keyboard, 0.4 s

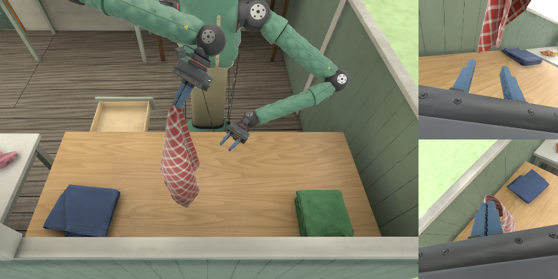R -93 599 555, -48 64 -59, -77 0 63, 2. L 90 1087 727, -64 3 -77, -77 0 64, 43. Base. Camera 2116, 0 82 57, 100 -1 0

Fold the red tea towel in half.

R> x2
